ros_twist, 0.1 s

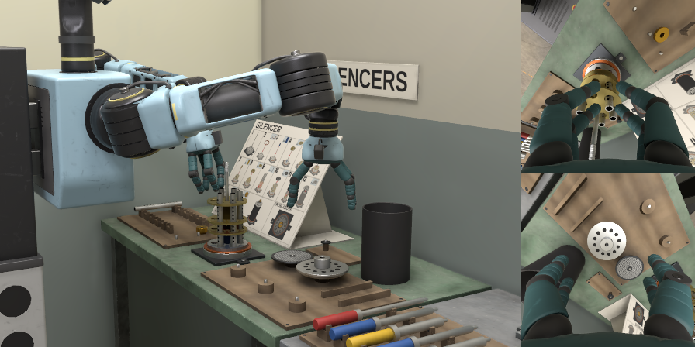R 499 -155 168, 0 0 -100, -76 65 0, 107, tips 19 -61 131, 19 62 131, -19 61 131, -19 -61 131. L 404 163 154, 13 -14 -98, 71 70 0, 20, tips 19 18 131, 19 -18 131, -19 -18 131, -19 18 131. Base. Camera -359 -1374 502, 50 85 -18, 86 -51 0

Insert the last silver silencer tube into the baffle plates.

right_twist: {linear: {x: 0.000, y: 0.000, z: 0.000}, angular: {x: 0.00, y: 0.00, z: 0.00}}
right_gripper: {position: 0.106}
right_thumb: {thumb_x: 0.000, thumb_y: 0.000, thumb_z: 0.000}
right_index: {index_x: 0.000, index_y: 0.000, index_z: 0.000}
right_middle: {middle_x: 0.000, middle_y: 0.000, middle_z: 0.000}
right_ring: {ring_x: 0.000, ring_y: 0.000, ring_z: 0.000}
left_twist: {linear: {x: -0.067, y: 0.073, z: 0.156}, angular: {x: 0.00, y: 0.00, z: 0.00}}
left_gripper: {position: 0.020}
left_thumb: {thumb_x: 0.000, thumb_y: 0.000, thumb_z: 0.000}
left_index: {index_x: 0.000, index_y: 0.000, index_z: 0.000}
left_middle: {middle_x: 0.000, middle_y: 0.000, middle_z: 0.000}
left_ring: {ring_x: 0.000, ring_y: 0.000, ring_z: 0.000}
cmd_vel: {linear: {x: 0.000, y: 0.000}, angular: {z: 0.00}}
